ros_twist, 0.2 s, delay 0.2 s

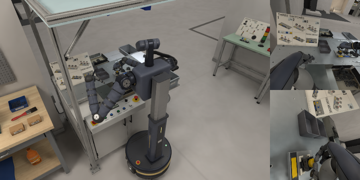R 692 -24 169, 28 -21 -94, 67 74 4, 0, tips 17 38 104, 19 54 105, 6 44 70, -10 40 62, -21 40 56. L 381 307 362, 9 -70 -71, -97 -21 9, 96, tips 15 12 123, 21 -106 124, 4 -106 125, -13 -107 122, -28 -104 102. Base. Camera -937 742 1350, 66 -41 -64, -54 -84 -2

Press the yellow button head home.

right_twist: {linear: {x: -0.029, y: -0.028, z: 0.074}, angular: {x: 0.00, y: 0.00, z: 0.00}}
right_gripper: {position: 0.002}
right_thumb: {thumb_x: -0.005, thumb_y: -0.017, thumb_z: 0.009}
right_index: {index_x: -0.004, index_y: 0.024, index_z: 0.007}
right_middle: {middle_x: 0.000, middle_y: 0.000, middle_z: 0.008}
right_ring: {ring_x: 0.000, ring_y: -0.001, ring_z: 0.009}
right_little: {little_x: 0.000, little_y: 0.000, little_z: 0.000}
left_twist: {linear: {x: 0.000, y: 0.000, z: 0.000}, angular: {x: 0.00, y: 0.00, z: 0.00}}
left_gripper: {position: 0.096}
left_thumb: {thumb_x: 0.000, thumb_y: 0.000, thumb_z: 0.000}
left_index: {index_x: 0.000, index_y: 0.000, index_z: 0.000}
left_middle: {middle_x: 0.000, middle_y: 0.000, middle_z: 0.000}
left_ring: {ring_x: 0.000, ring_y: 0.000, ring_z: 0.000}
left_little: {little_x: 0.000, little_y: 0.000, little_z: 0.000}
cmd_vel: {linear: {x: 0.000, y: 0.000}, angular: {z: 0.00}}
